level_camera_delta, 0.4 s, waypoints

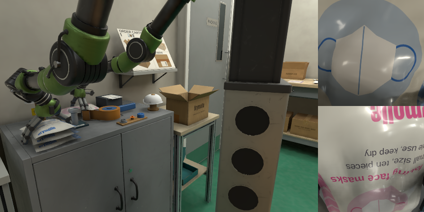R -450 304 1021, -10 98 -15, 74 -2 -67, 126, tips 0 -86 138, 12 84 140, -12 84 140. L -437 308 724, -7 100 5, 67 1 74, 126, tips 0 91 135, 12 -91 136, -12 -91 135. Base. Camera 436, 0 25 97, 100 1 0

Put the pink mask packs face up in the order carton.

R500495500t500509506i500492505m500492505 L500494500t500492505i500510507m500510507
